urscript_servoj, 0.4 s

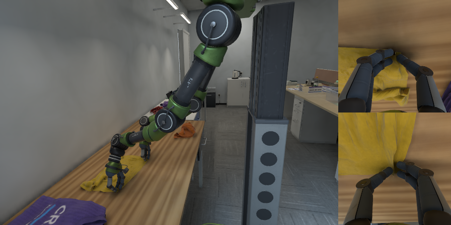R joints 0 16 57 41 -77 80, 542 -149 797, 0 0 -100, 0 -100 0, 8, tips 0 -12 145, 12 13 146, -12 12 146. L joints -15 26 43 -42 -75 -74, 584 159 797, 0 0 -100, 23 97 1, 7, tips 0 13 145, 12 -11 146, -12 -11 146. Torso joints 759. Base. Camera 86 885 1411, 25 -93 -27, -97 -24 -6
servoj([-0.0024, 0.2866, 1.0030, 0.7210, -1.3526, 1.3911]) # right
rq_move(240) # right
set_thumb([0.000, -0.012, 0.145]) # right
set_index([0.012, 0.013, 0.146]) # right
set_middle([-0.012, 0.012, 0.146]) # right
servoj([-0.2643, 0.4537, 0.7439, -0.7342, -1.3067, -1.2974]) # left
rq_move(241) # left
set_thumb([0.000, 0.013, 0.145]) # left
set_index([0.012, -0.011, 0.146]) # left
set_middle([-0.012, -0.011, 0.146]) # left
set_torso([0.759])
set_base([0.000, 0.000, 0.0000])

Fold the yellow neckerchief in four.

servoj([-0.0085, 0.2899, 0.9878, 0.7247, -1.3428, 1.3891]) # right
rq_move(255) # right
set_thumb([0.000, -0.006, 0.145]) # right
set_index([0.012, 0.006, 0.146]) # right
set_middle([-0.012, 0.005, 0.146]) # right
servoj([-0.2685, 0.4614, 0.7212, -0.7298, -1.2996, -1.2879]) # left
rq_move(253) # left
set_index([0.012, -0.005, 0.146]) # left
set_middle([-0.012, -0.005, 0.146]) # left
set_base([0.000, 0.000, 0.0002])
